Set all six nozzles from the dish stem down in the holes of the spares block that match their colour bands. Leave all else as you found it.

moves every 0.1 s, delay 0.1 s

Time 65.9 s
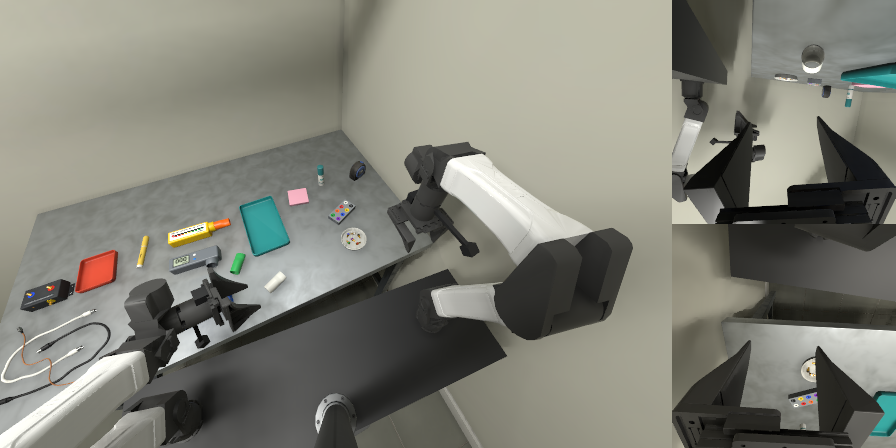C556 R551632322499600500406499465075 L444645290578527557437521575075

hold
R497502503501499500500
R491506507502498500500
R481513515503496501500
R470520524506494501500
R462525531508493502500
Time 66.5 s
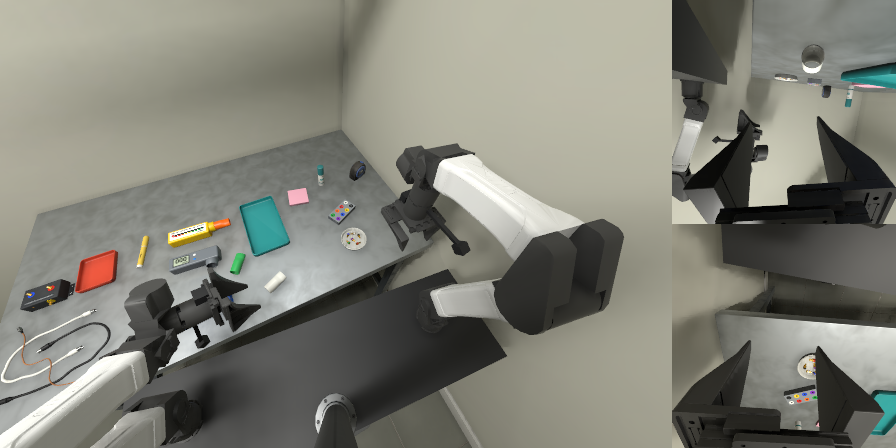C556 R545636327498600504408500460075 L444645290577527557437521575075

R457527533508493503500
R455528534508493503500
R455529534508493503500
R455529535508493504500
R455528534508493505500
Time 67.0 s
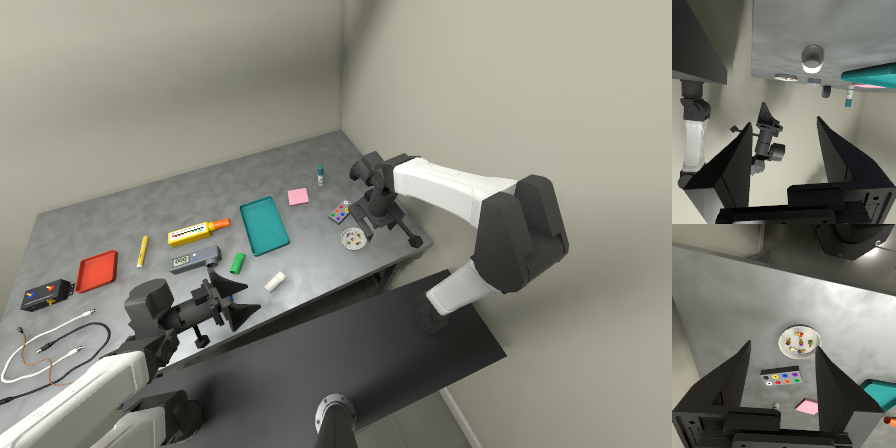C556 R524649342491598516414500449075 L444645290577527557437521575075

R463524528507495504500
R473519520505496503500
R485513512503498502500
R493507506
R498503502501500500500
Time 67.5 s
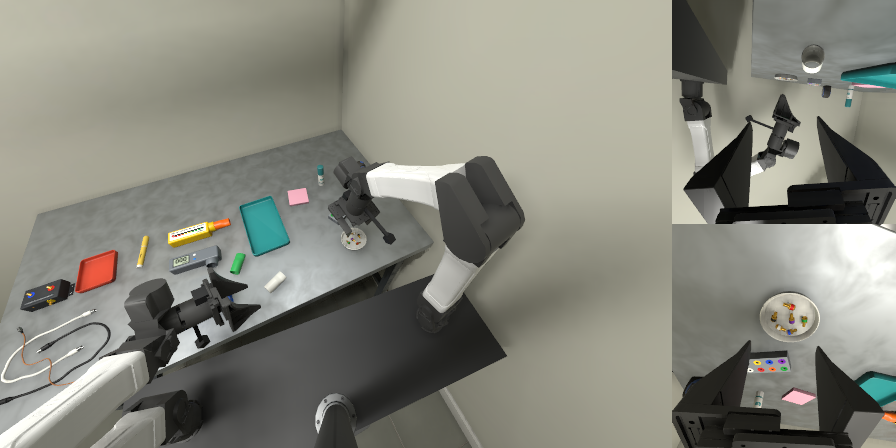C556 R513657350485596522417500444075 L444645290577527557437521575075

hold
hold
R500501501500501500460
R500502501499505500460
R500503501497510501460
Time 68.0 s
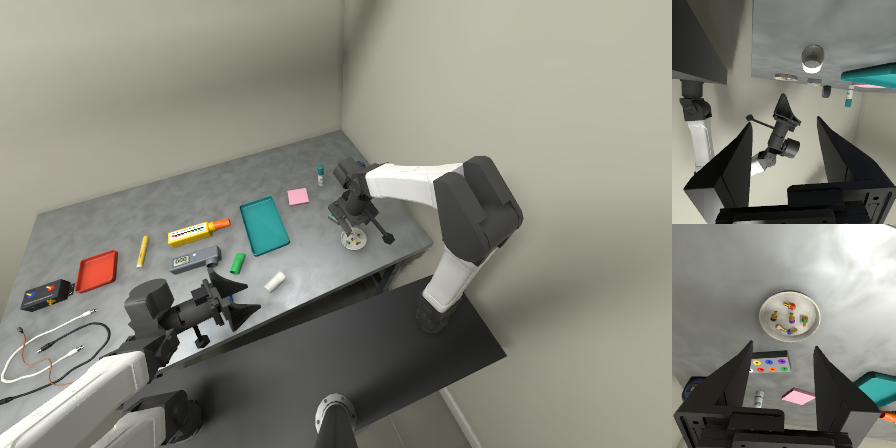C556 R513657350486597522416500446049 L444645290577527557437521575075

R499503503495521502467
R499505504492531504500
R499507505490541504500
R499508505489547504500
R498509505488550504500
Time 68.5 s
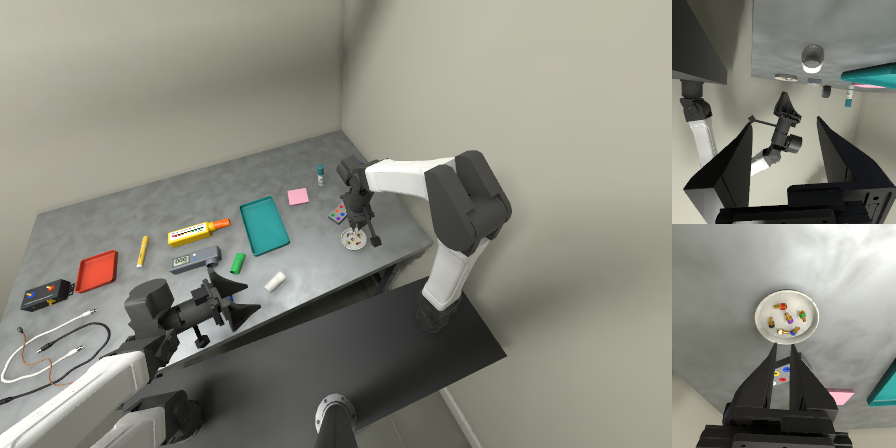C556 R512660352490598516401491495016 L444645290577527557437521575075

R498509505489551504500
R499509504489551503500
R499509505489552502500
R499510505490552501500
R499510505491551499500
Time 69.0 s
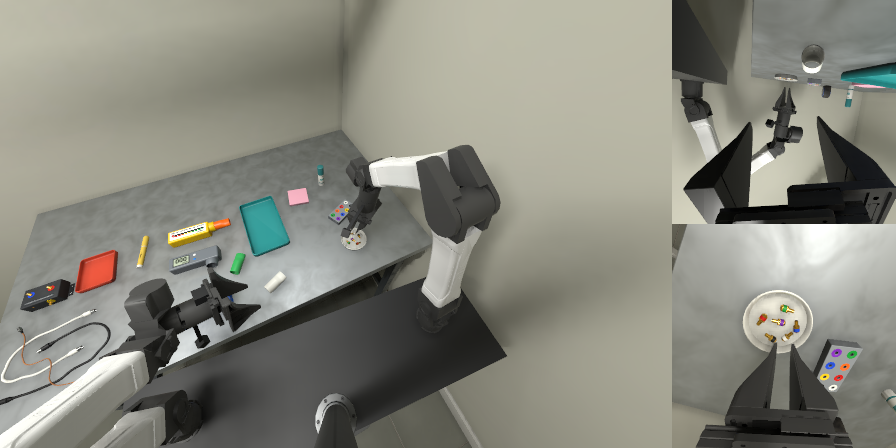C556 R512664355496600504436494577016 L444645290577527557437521575075

R499510504491546499500
R499510503492540499500
R499510501494529499500
R500510501496519499500
R500508500498510500500
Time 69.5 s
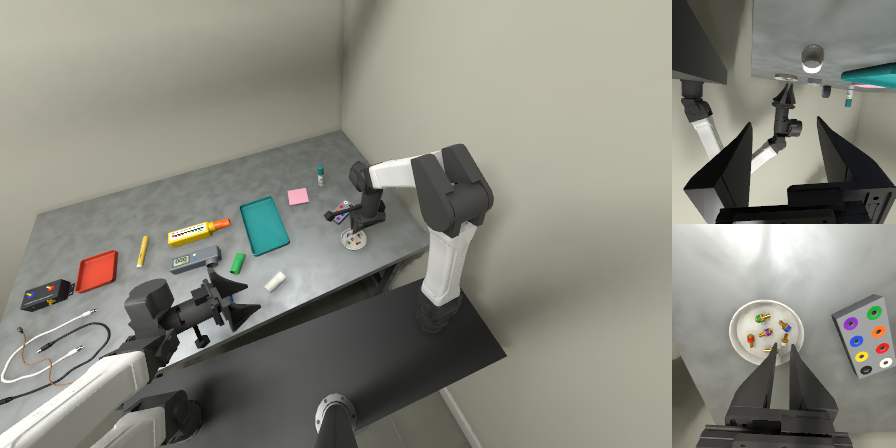C556 R511668356498600496480503598016 L444645290577527557437521575075

hold
R499503499
hold
hold
hold
R499507501499503500500
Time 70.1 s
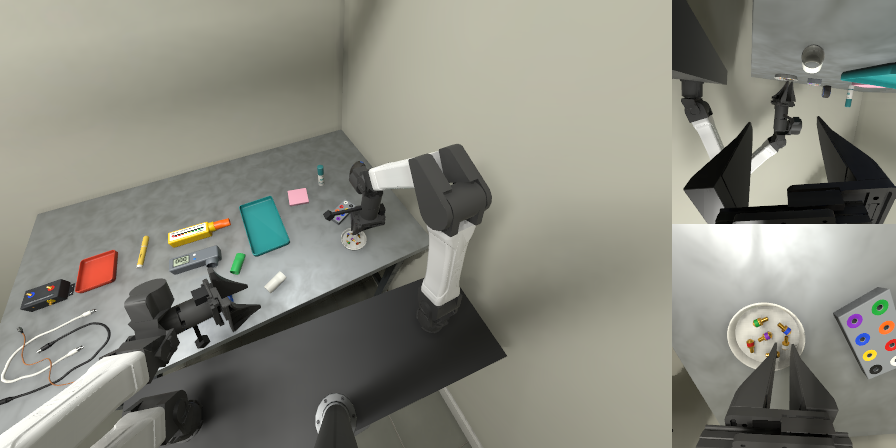C556 R511670356498600496483503598016 L444645290577527557437521575075

R499512501499504500500
R499511501
R499506500500502501500
R499503500
hold
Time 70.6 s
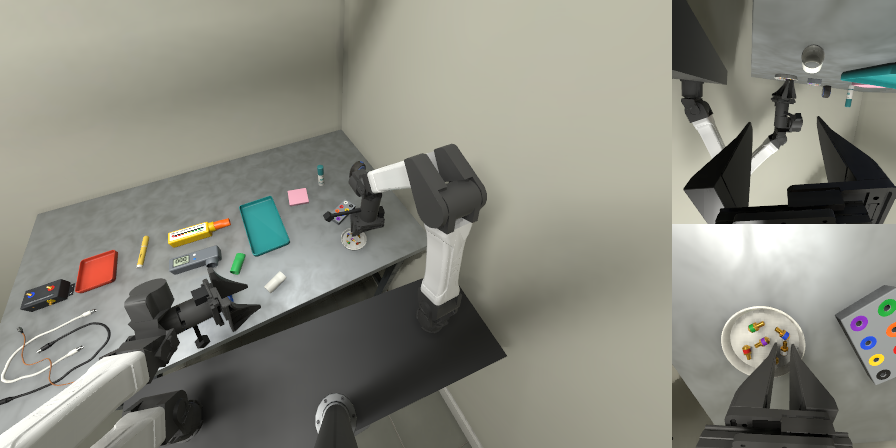C556 R511673356498600496486504599016 L444645290577527557437521575075

hold
R499501500500501500497
hold
R500501500500501500497
hold
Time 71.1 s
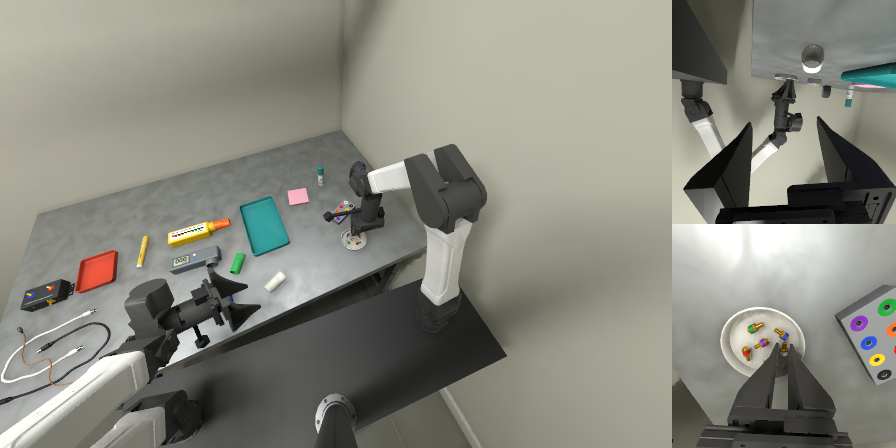C556 R511673356498600496487504599010 L444645290577527557437521575075

R500501499499500500497
hold
hold
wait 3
R500492500
R501484504499499504500
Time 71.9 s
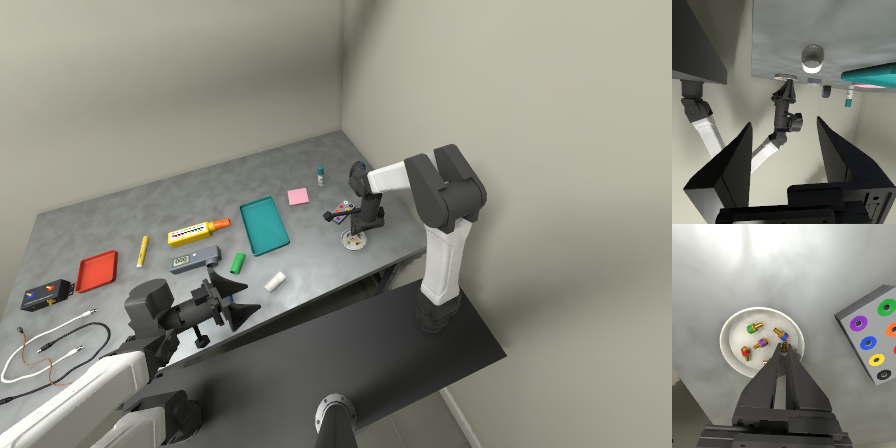C556 R511672356498600495487504599008 L444645290577527557437521575075

R504476517495496517500
R507475530491494531500
R509487535492493538500
R509503531496494535500
R507516520499497524500
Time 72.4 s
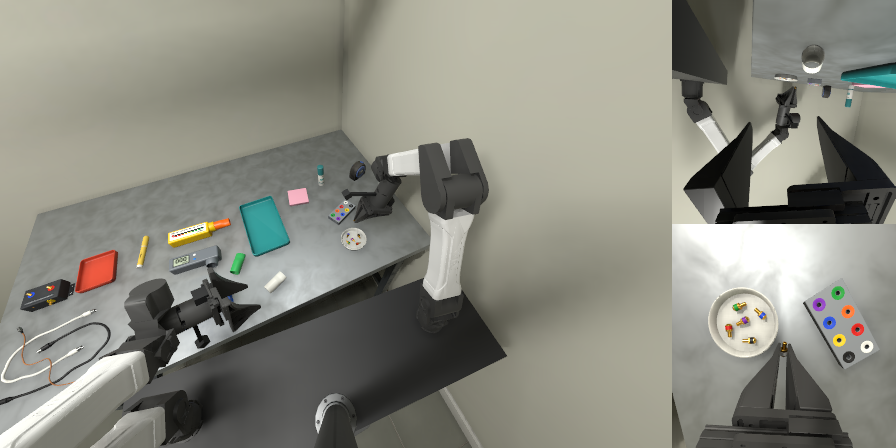C556 R514666368458590484477506597008 L444645290578527557437521575075

R502520508
R500518502
R500513501
R499509500500500500500
R499506499500500500507
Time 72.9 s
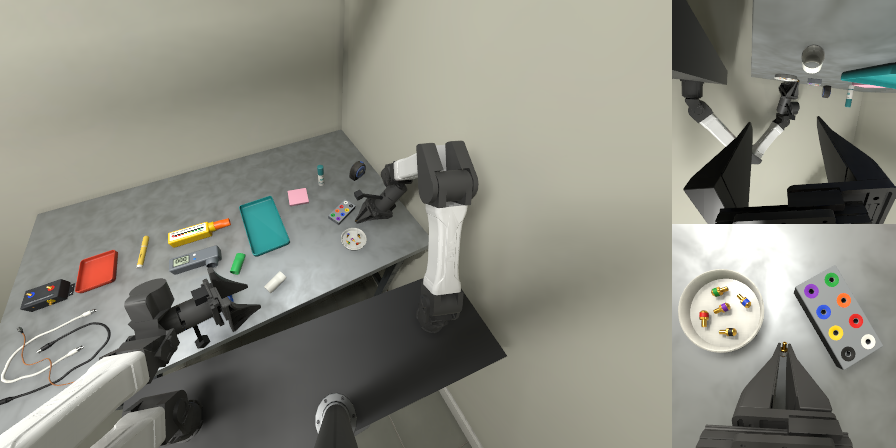C556 R514672370450585484475504597008 L444645290577527557437521575075

hold
hold
hold
hold
R501505498500499498497
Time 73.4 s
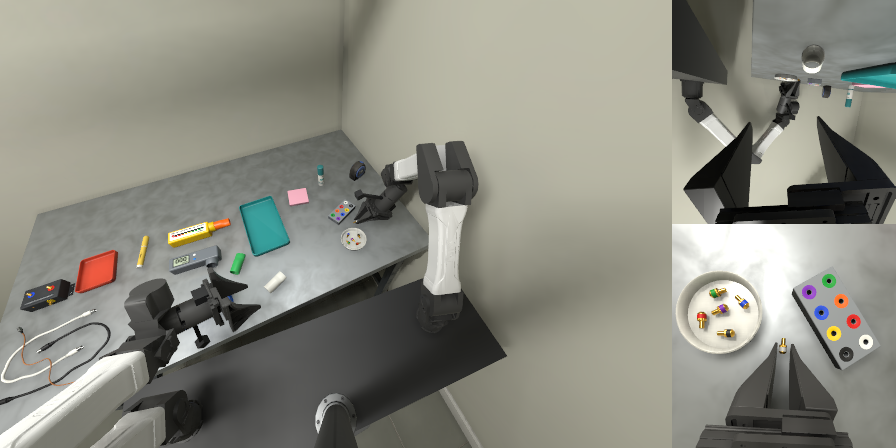C556 R514672371449585484476503597015 L444645290577527557437521575075

hold
R501506499500500498497
R501506499500500498497
hold
R502505500500499498497
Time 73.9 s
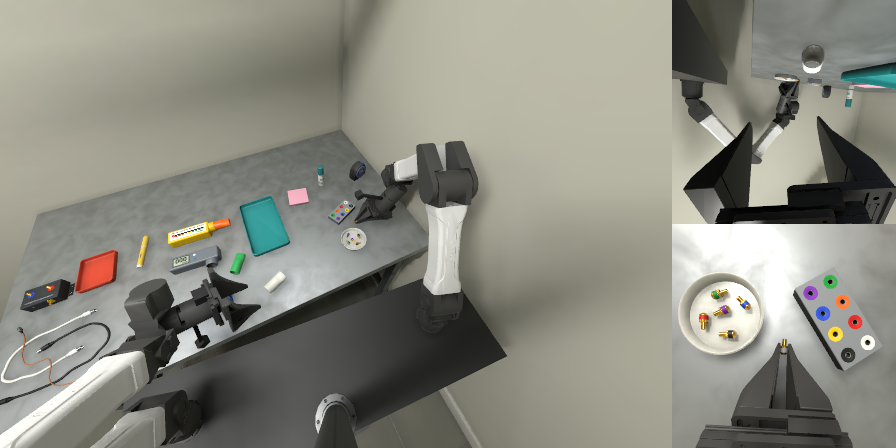C556 R514672370449584484476504597009 L444645290577527557437521575075

hold
hold
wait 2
R501497500501499499500
R500488501
R499479503506495499500
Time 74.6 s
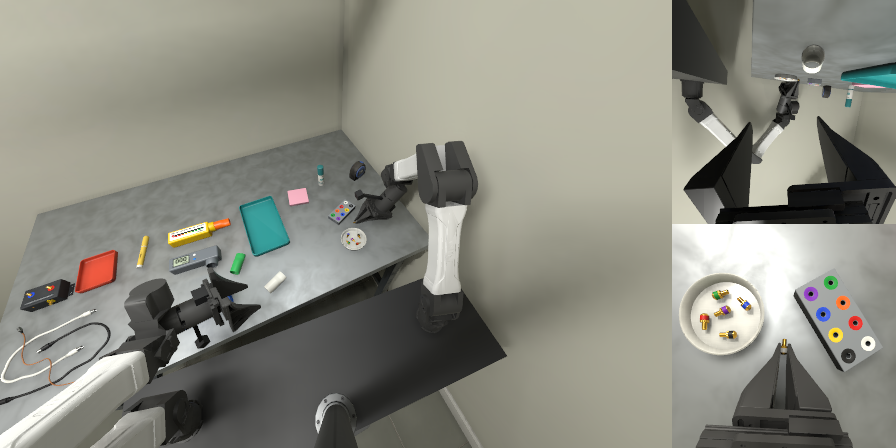C556 R514671370448584483475504597008 L444645290577527557437521575075

R498476506512489498500
R496481509522480497500
R495488513530472495500
R494492516536466492500
R493494519539463490500
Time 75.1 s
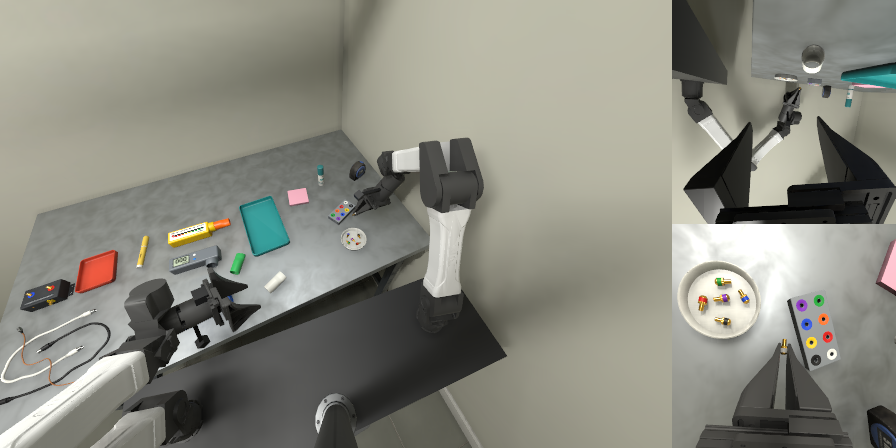C556 R512663375456590499444474579008 L444645290577527557437521575075

R492494520540463489500
R491495521541463488500
R492495520540464486500
R492495521540466484500
R492495521540468482500
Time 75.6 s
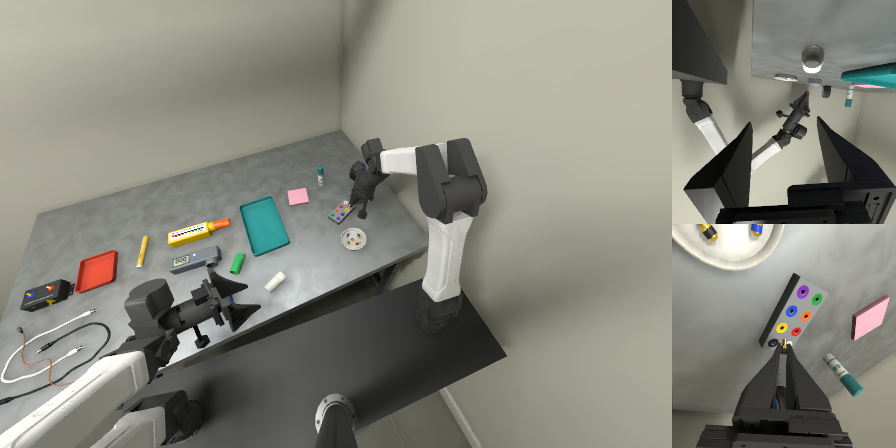C556 R508661383464587534409459510008 L444645290577527557437521575075

R492496521538470482500
R493499518534475483500
R494503516529479485500
R496509511522486488500
R498512507514491492500
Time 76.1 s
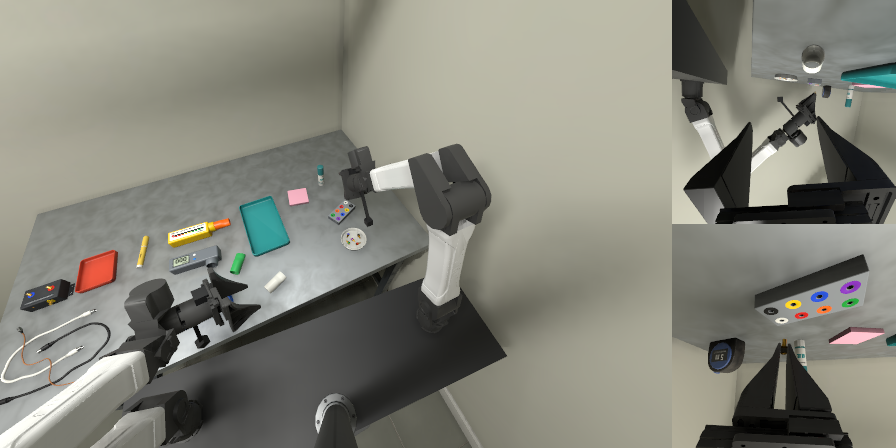C556 R504663391465570563409492458008 L444645290577527557437521575075

R500512504507496495500
R500510502
R500506502
R500504501501500500500
hold
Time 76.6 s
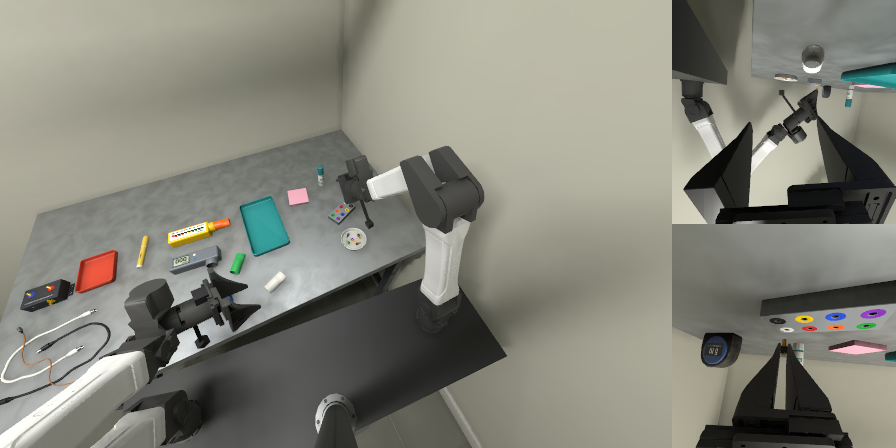C556 R504666392465568564410496456008 L444645290577527557437521575075

hold
R500500500500501501500
R500501499499503502500
R500502498
R500503499
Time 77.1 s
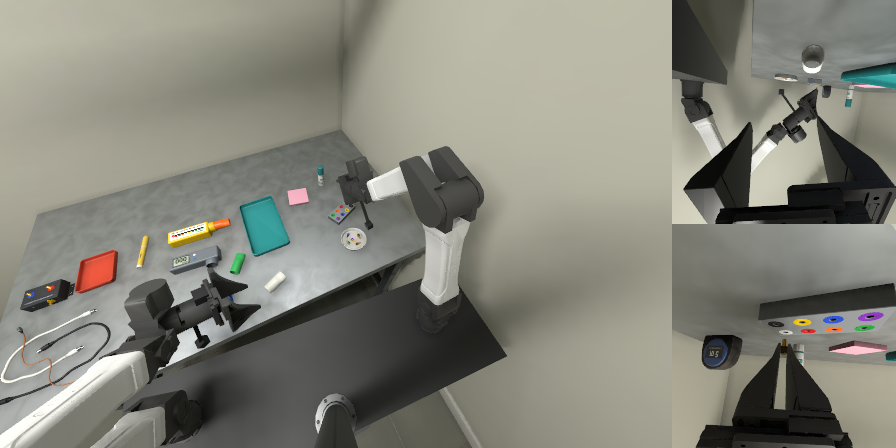C556 R504666391465568564409494458008 L444645290577527557437521575075

hold
hold
hold
R501504499
R501507498
R501508498
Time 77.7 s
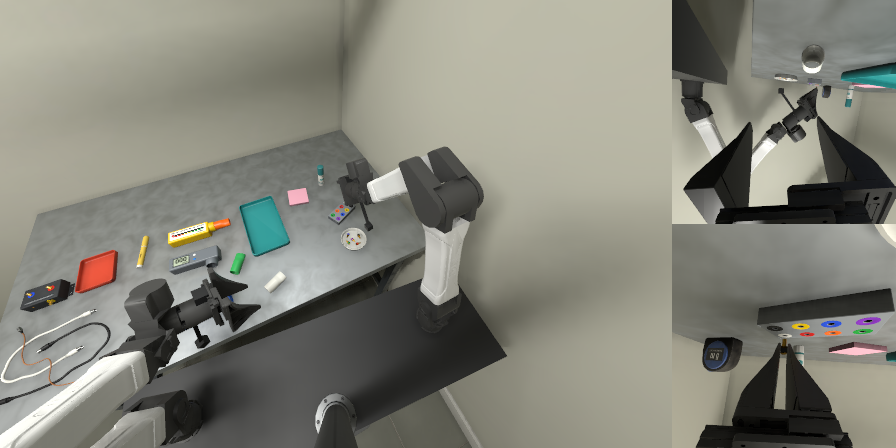C556 R504668390465568564410494458008 L444645290577527557437521575075

R501506499502501501500
R502507497
R502507496502500501500
hold
R502506496499500500500
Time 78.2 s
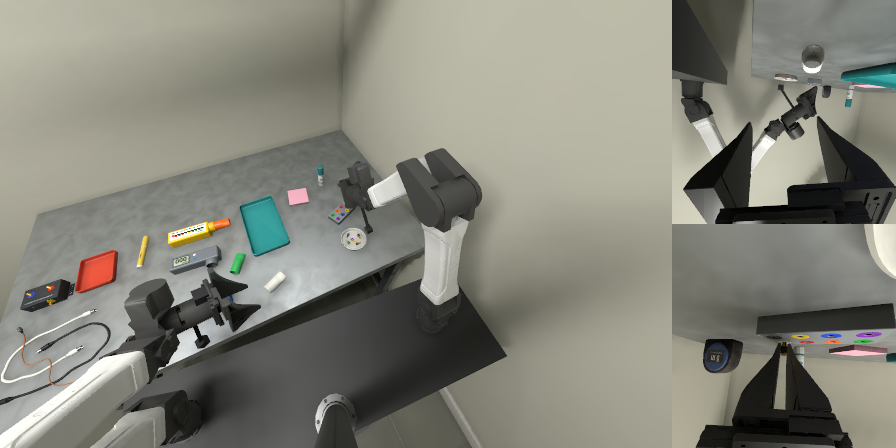C556 R504669391464564568410494458008 L444645290577527557437521575075

hold
R501505496
R501505496498500499508
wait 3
R501497497499500500500
R501489496
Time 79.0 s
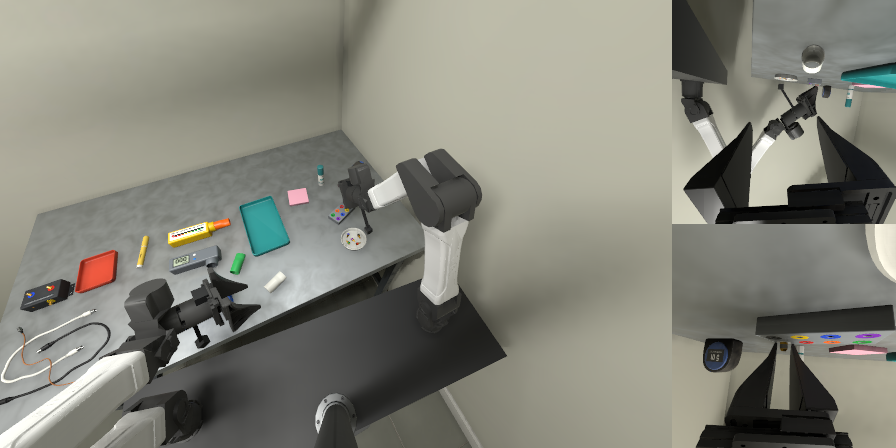C556 R504669391464564568410494458016 L444645290577527557437521575075

R504481483494500498500
R508479468488501495500
R513484453483502493500
R517492443480502492500
R519501437479503491500
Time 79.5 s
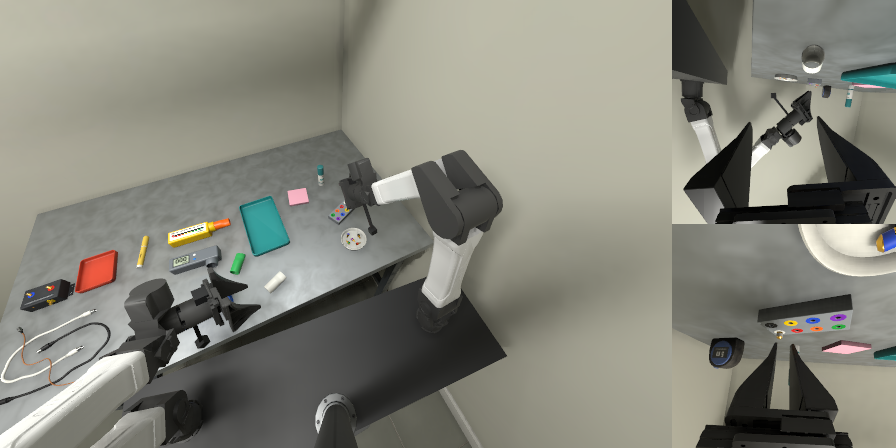C556 R508662378469576557409493460016 L444645290577527557437521575075

R519507437479503490500
R516512448483503491500
R511515463488502493500
R506515479493502496500
R503512491
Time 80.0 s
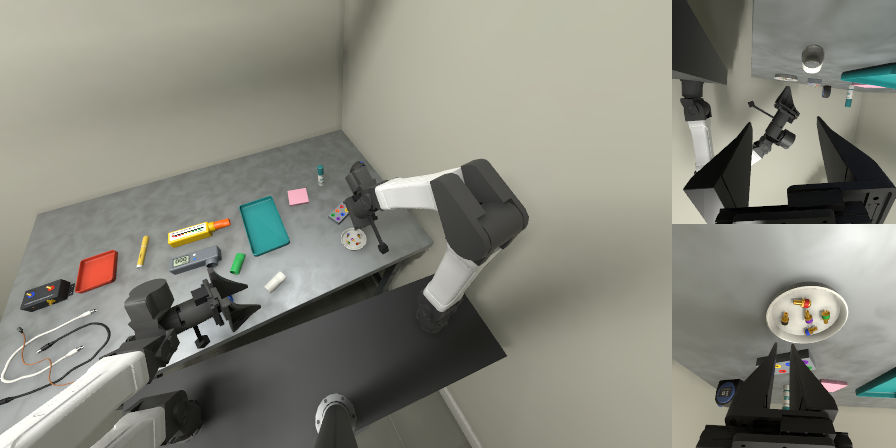C556 R515667355482592535407495464016 L444645290577527557437521575075

R502509497
hold
hold
hold
R502504500500499500500
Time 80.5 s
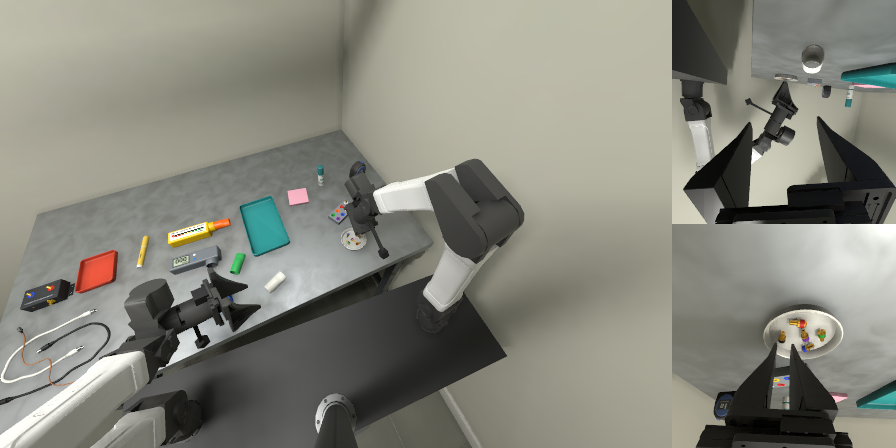C556 R515669353482592534407495465016 L444645290577527557437521575075

R502507500500498500500
R502509500
R501510501
R500508501
hold
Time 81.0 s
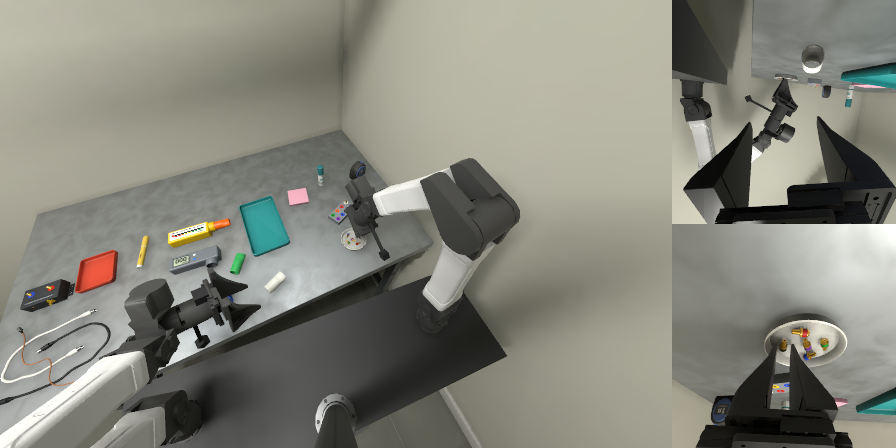C556 R516673353482593533407495463016 L444645290577527557437521575075

hold
R500502500500499500500
R500502500500499500497
hold
R500501500
R500501500500499500497
hold
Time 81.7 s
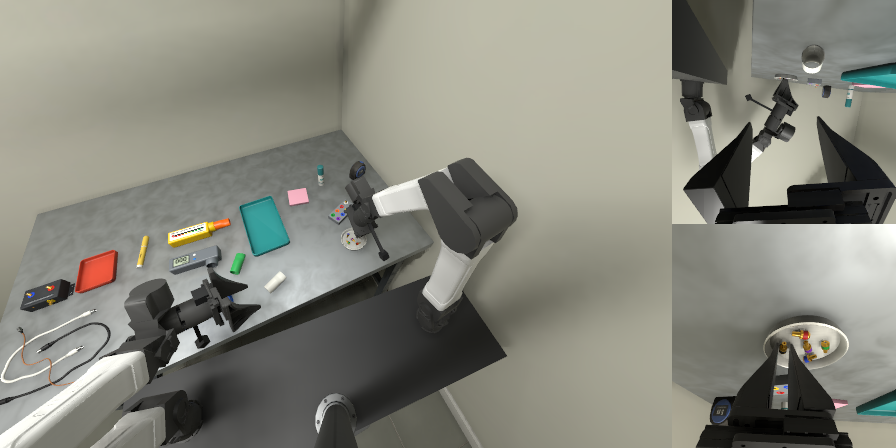C556 R516673354482592534407495463010 L444645290577527557437521575075

R500501500500500500497
hold
hold
hold
hold
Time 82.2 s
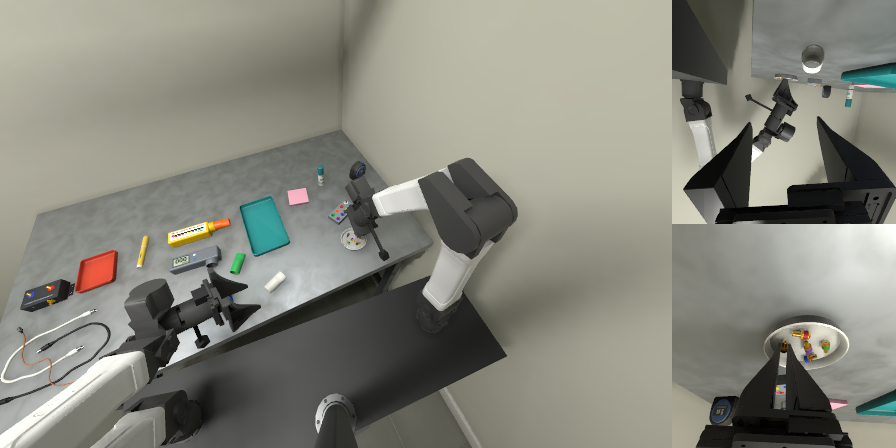C556 R516673354482592534407496463008 L444645290577527557437521575075

R500495500
R500488500499501500500
R500480502497507501500
R499478505495515503500
R499482509491526504500
R499489512488536505500
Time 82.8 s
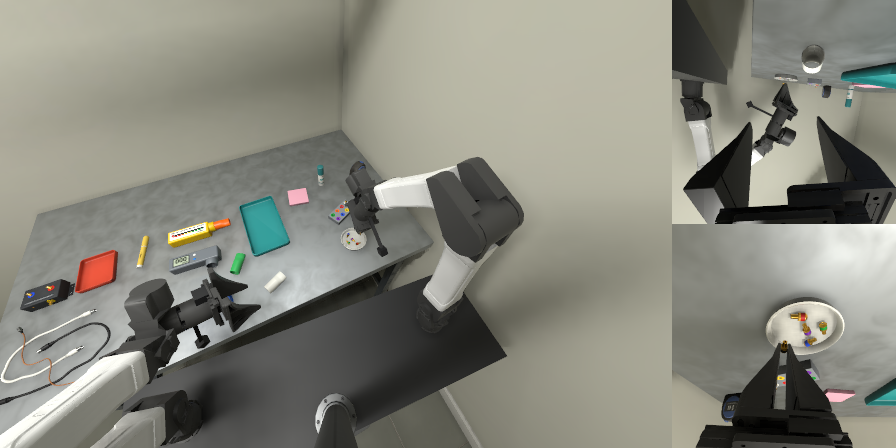C556 R516666355485594531402491480008 L444645290577527557437521575075

R499496514486543505500
R499499515485547505500
R499500516486548504500
R499500516487549502500
R499501517488550501500
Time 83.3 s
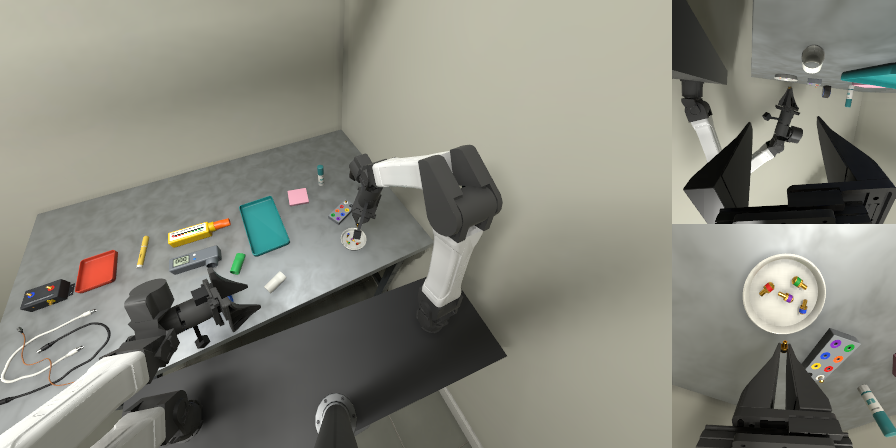C556 R515664362496599516416488552008 L444645290577527557437521575075

R500502517488549499500
R500506516490546498500
R501511513491540497500
R501515510494530498500
R500518507496520498500
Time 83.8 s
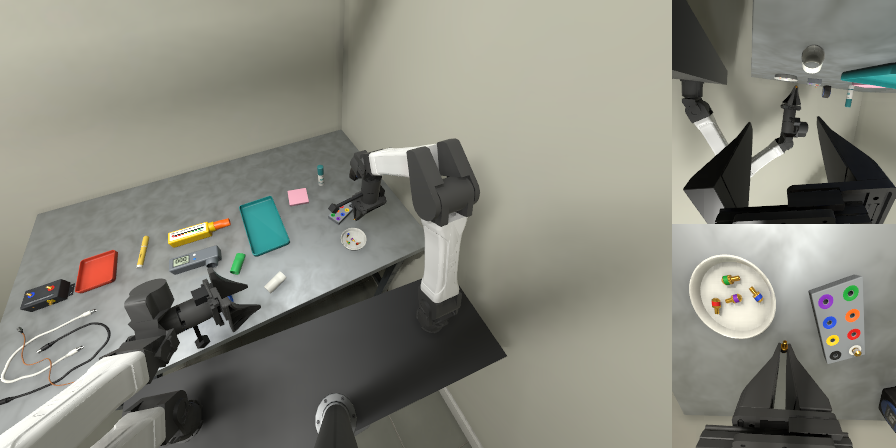C556 R515668369504600500468501595008 L444645290577527557437521575075

R500517503498511499500
R501514501
R501511500500501500500
R500509500500499500500
R499508500
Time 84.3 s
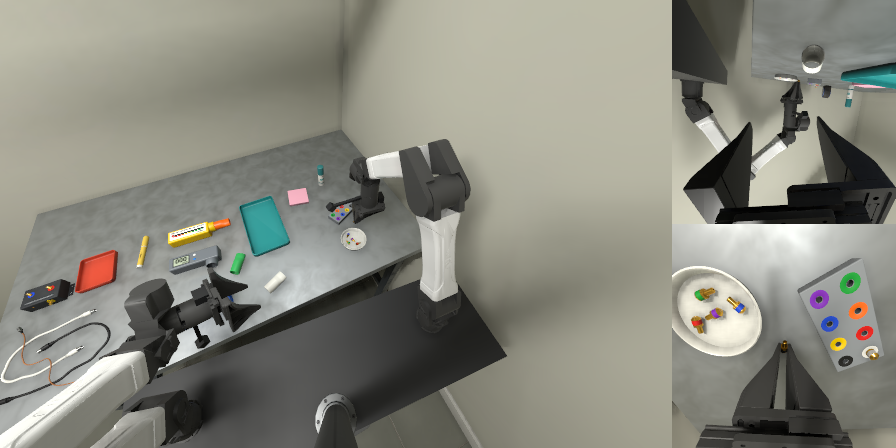C556 R515673370504600498477503597008 L444645290577527557437521575075

R500507500500499500507
R500507500500500500500
hold
hold
hold
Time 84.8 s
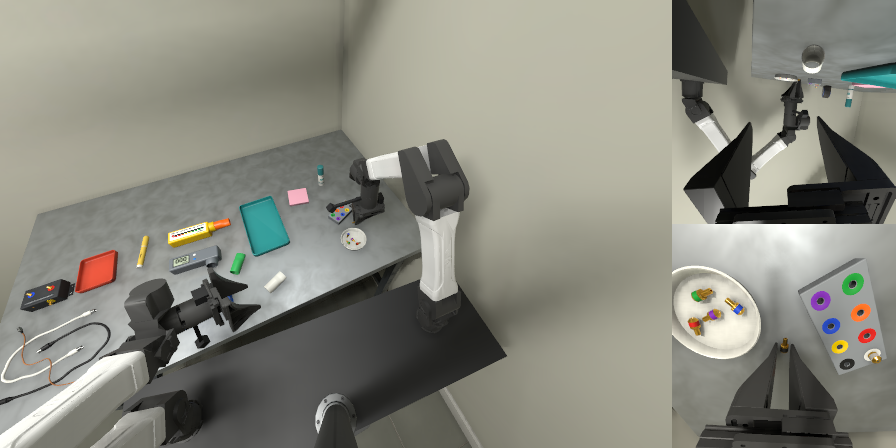C556 R514674370504600498476503597015 L444645290577527557437521575075

hold
hold
hold
R499505499495500510500
R497504497491500521500
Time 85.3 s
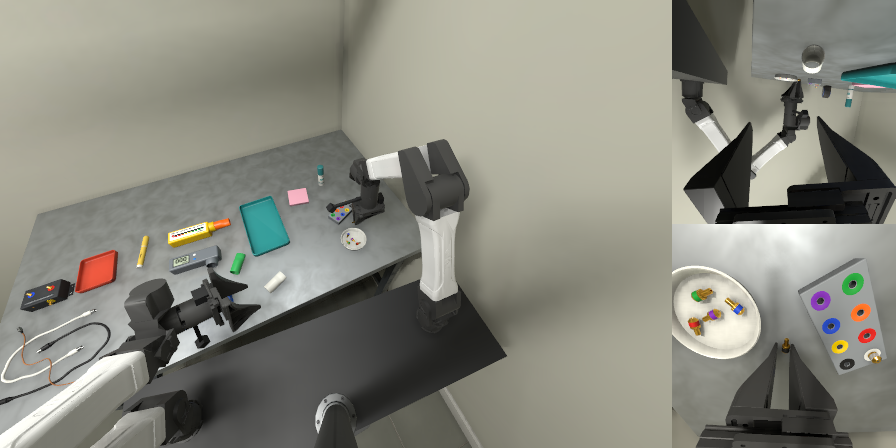C556 R515674370501600497477503597015 L444645290578527557437521575075

R495502497490500531500
R496500498491501533500
R497498500493501531500
R498497501496501526500
R498500501498502517500
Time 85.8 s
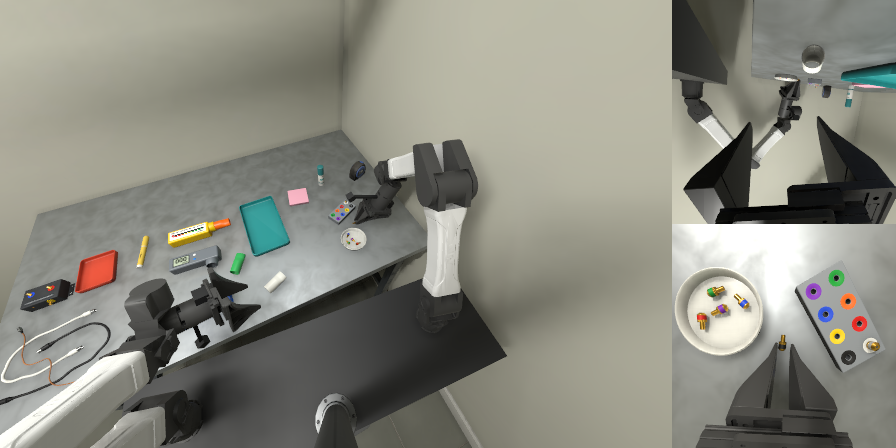C556 R514673370457589485476505597015 L444645290578527557437521575075

R497504501499502507497
R497506501
hold
R498505501500500500497
hold
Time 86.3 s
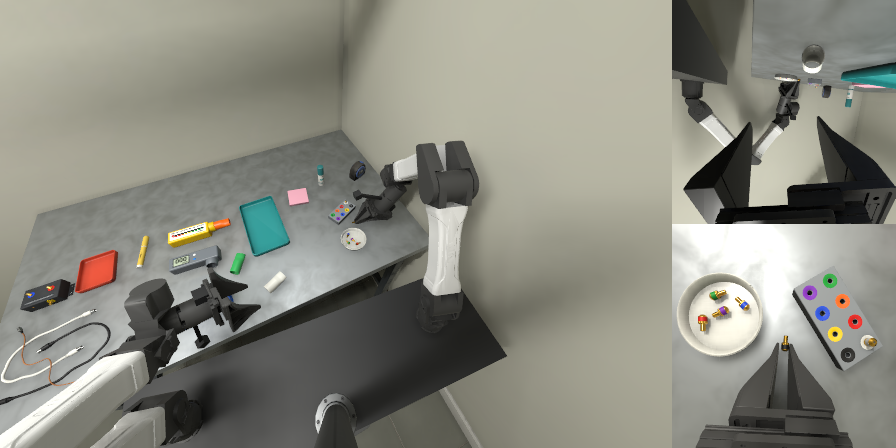C556 R513672370450585485478504597009 L444645290577527557437521575075

R500505500500500499497
hold
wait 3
R501497500500500499500
R500488501501499500500
R499480503506495499500
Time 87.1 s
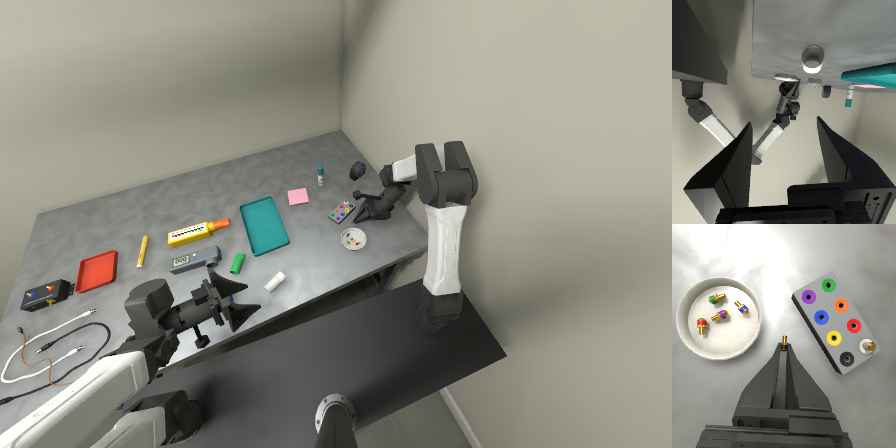C556 R513671370449585484477505597008 L444645290577527557437521575075

R498475505513489498500
R498479508522480496500
R498486511529473495500
R497491514535467493500
R497493516539464491500
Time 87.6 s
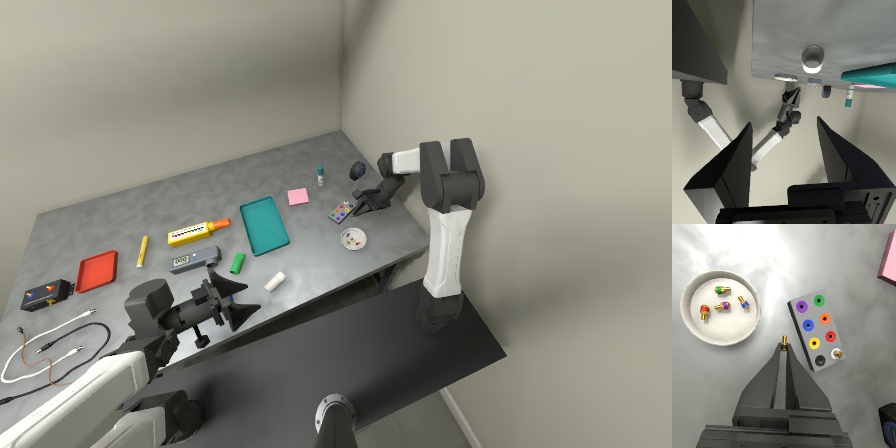C556 R512663373455589497452478585008 L444645290577527557437521575075

R497494516540463488500
R497494517541463486500
R497494518540464485500
R496494518540466483500
R496494518539468482500
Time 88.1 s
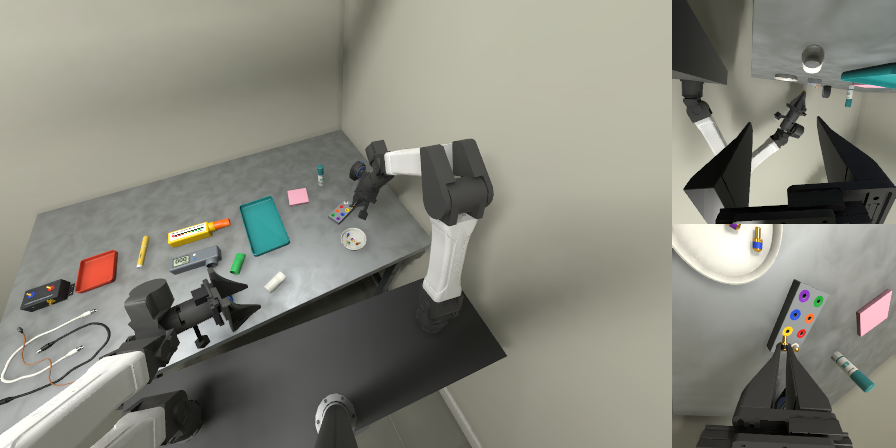C556 R510661381464588532412457519008 L444645290577527557437521575075

R497494517537471481500
R496498516534475482500
R497502514529480484500
R498507510522486488500
R499510507514491491500
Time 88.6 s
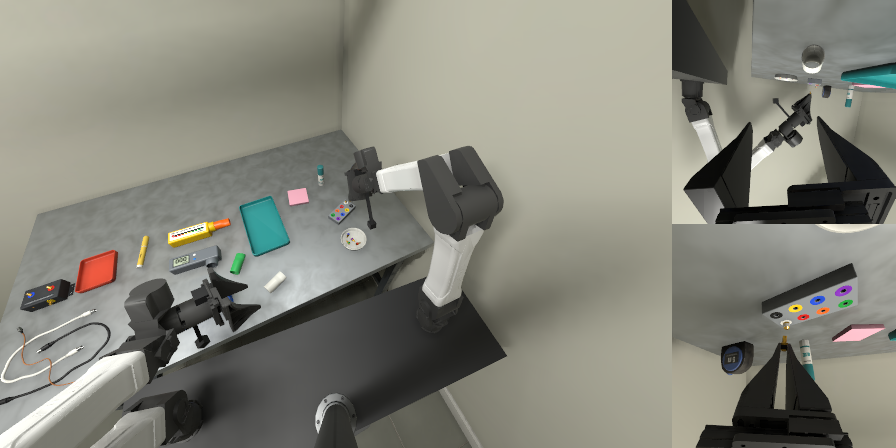C556 R508661387466571561408487464008 L444645290577527557437521575075

R500511504507496495500
R501511502
R501507500
hold
hold
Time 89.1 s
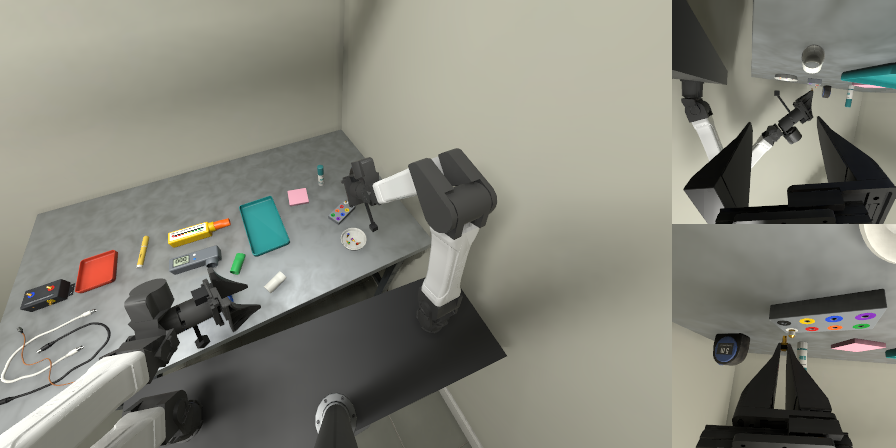C556 R508664388466568565409495458008 L444645290577527557437521575075

R502503499501499498500
R504504497502498497500
R504505496
R502503498
hold
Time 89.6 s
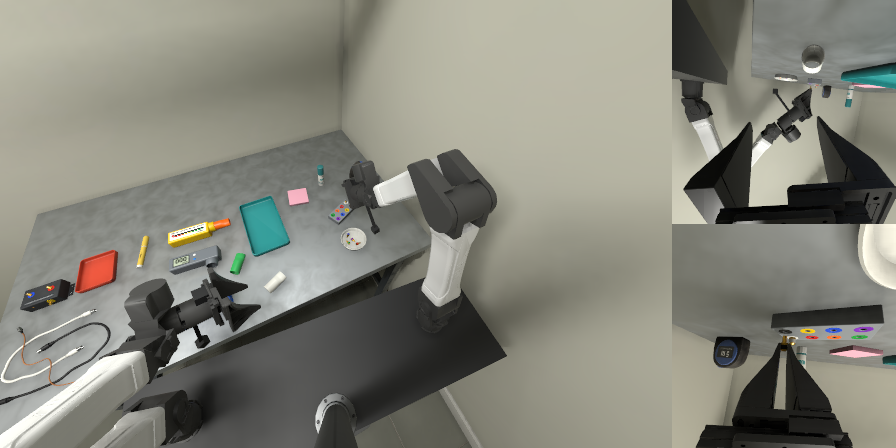C556 R509666387467568565410497457008 L444645290577527557437521575075

R500499501
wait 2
R500502501500500500500
R500505499500501501500
R500507499500501502500
R500507498501501502500
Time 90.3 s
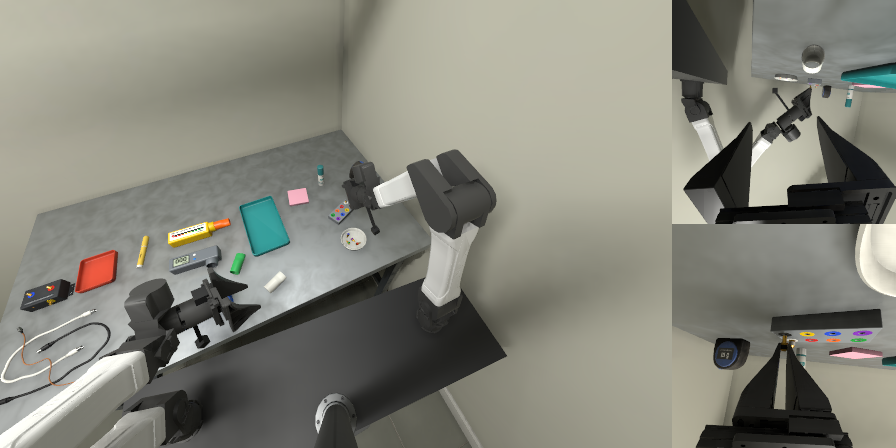C556 R509667387467568565410497457008 L444645290577527557437521575075

R500507497502501501500
R501507496502501501500
hold
hold
hold
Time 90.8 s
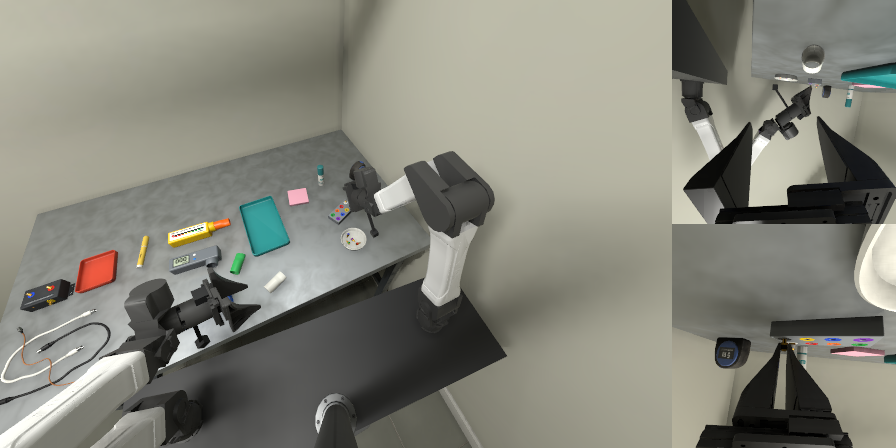C556 R509668387466564569409496458008 L444645290578527557437521575075

R502506496498500500508
hold
hold
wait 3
R500496498
R499488496497502500500
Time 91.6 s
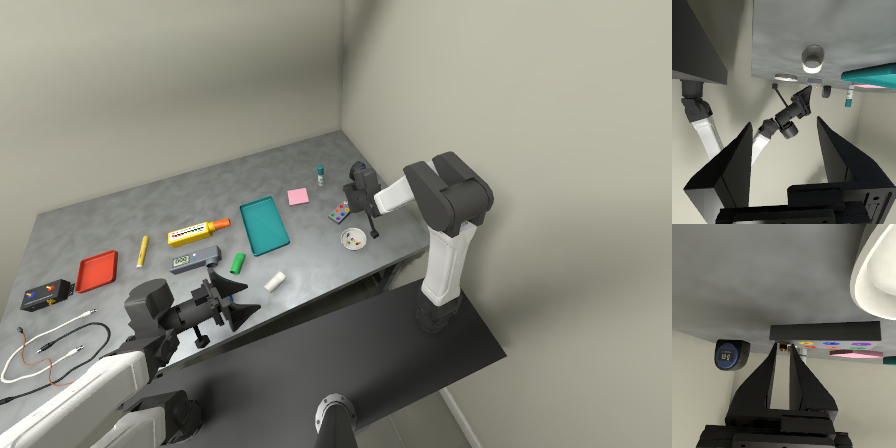C556 R510669386466564568409496458016 L444645290577527557437521575075

R497481486489508502500
R496479474479516504500
R495485459470525503500
R495492449466532501500
R496501445467536496500
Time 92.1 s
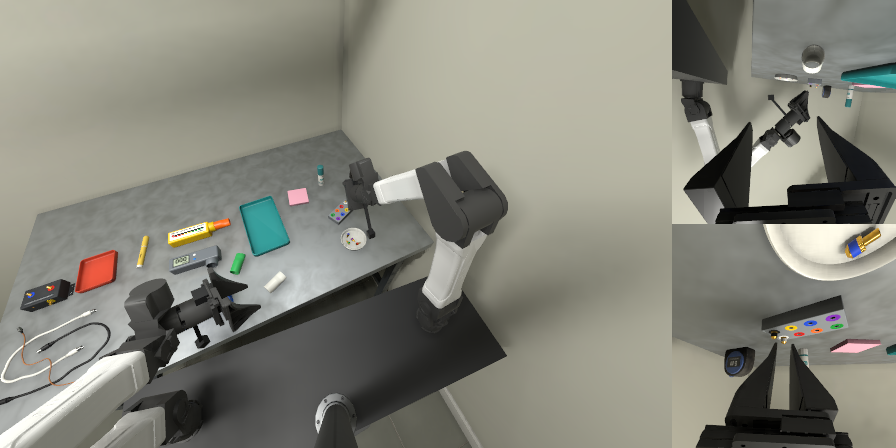C556 R508663375477581554403484482016 L444645290578527557437521575075

R497506446470537492500
R498513457478530491500
R498516470486522492500
R499516484494512495500
R500513493
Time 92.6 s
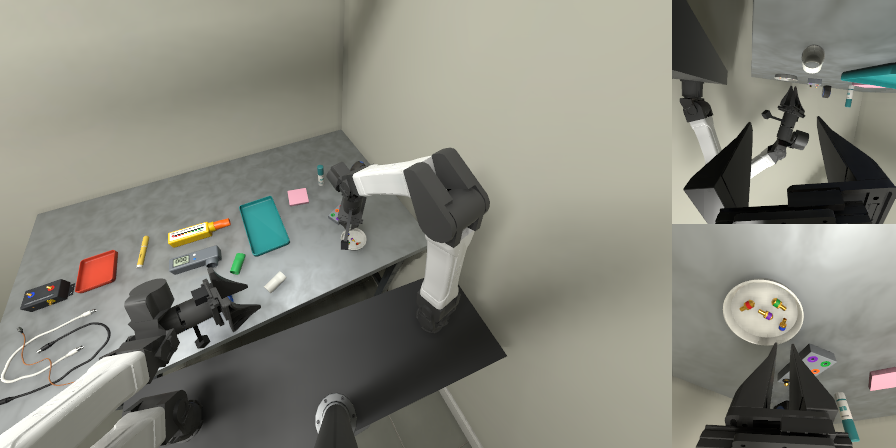C556 R507667355505597524406497533016 L444645290577527557437521575075

R501508498
R501504500
hold
hold
R500507502500505499500
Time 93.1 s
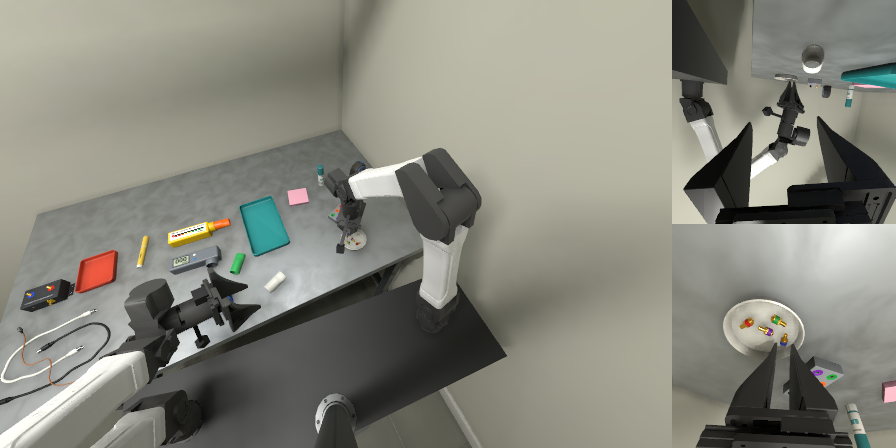C556 R507669354507597523406498535016 L444645290577527557437521575075

R500511503500508500500
R501510503500507500500
R501506501
R501504500
hold
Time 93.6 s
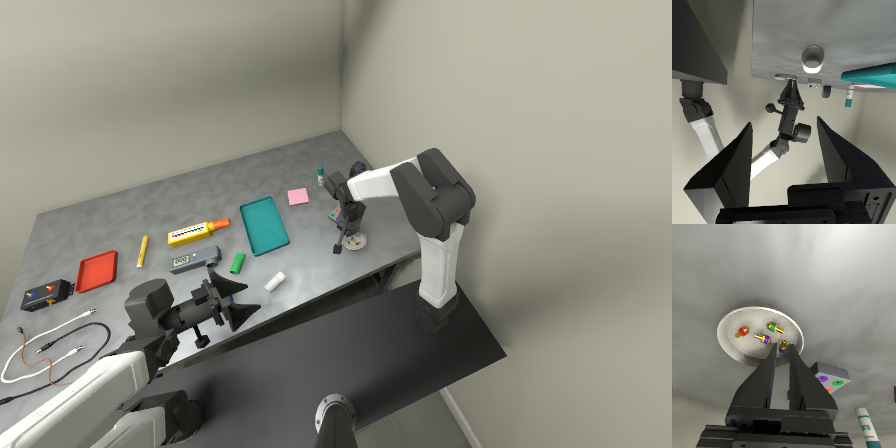C556 R507673355509597522409499541016 L444645290578527557437521575075

hold
R501501501500501500497
hold
hold
hold
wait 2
